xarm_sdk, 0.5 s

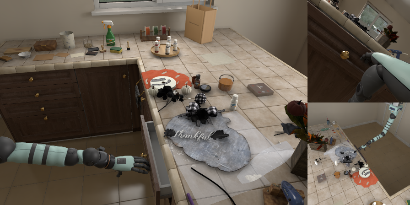R 108 610 797, 6 33 -94, 19 92 33, 96, tips 15 -30 113, 28 122 113, 5 123 114, -18 123 110, -43 117 92. Base. Camera 745 459 1672, -75 30 -59, 37 93 0
arm.set_servo_cartesian([108.0, 610.0, 796.7, 160.6, -0.2, 168.6])
arm.set_gripper_position(850)
arm.move_thumb(14.8, -30.2, 112.6)
arm.move_index(27.9, 122.4, 113.1)
arm.move_middle(5.0, 123.2, 114.3)
arm.move_ring(-17.9, 123.2, 110.3)
arm.move_little(-43.0, 116.7, 91.8)
base.move(0.0, 0.0, 0.0)

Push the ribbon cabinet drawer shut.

arm.set_servo_cartesian([119.3, 667.2, 797.9, 160.4, -0.1, 168.6])
arm.move_thumb(14.9, -30.6, 111.8)
arm.move_index(28.0, 123.2, 112.6)
arm.move_middle(5.0, 129.8, 111.4)
arm.move_ring(-17.7, 123.2, 110.1)
arm.move_little(-43.5, 117.6, 90.8)
